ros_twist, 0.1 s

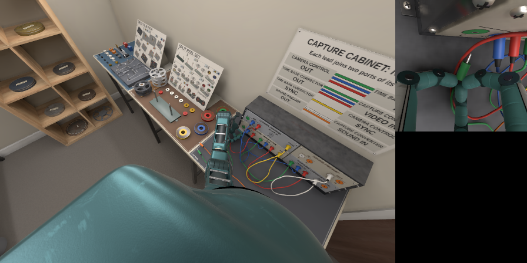R 560 170 872, 20 -55 -81, -55 -75 38, 4, tips 0 -15 137, 9 5 135, -5 3 135. Base. Camera 82 48 1614, 40 37 -84, 68 -73 0

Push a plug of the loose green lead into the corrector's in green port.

twist: {linear: {x: 0.014, y: 0.042, z: 0.037}, angular: {x: -0.18, y: 0.01, z: 0.50}}
gripper: {position: 0.000}
thumb: {thumb_x: 0.000, thumb_y: 0.000, thumb_z: 0.000}
index: {index_x: 0.000, index_y: 0.000, index_z: 0.000}
middle: {middle_x: 0.000, middle_y: 0.000, middle_z: 0.000}
cmd_vel: {linear: {x: 0.000, y: 0.000}, angular: {z: 0.00}}
